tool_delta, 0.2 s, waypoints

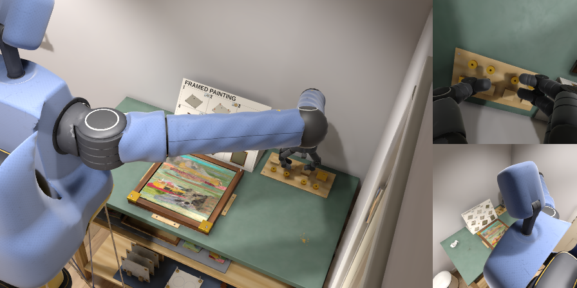R 408 1473 1390, -2 100 0, -98 -2 18, 49, tips 0 -37 159, 15 35 161, -15 35 161. Base. Camera 1571, 3 70 72, 100 -5 0

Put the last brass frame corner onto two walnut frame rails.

R480448507502500513501t500500501i500500499m500499500 B500500500
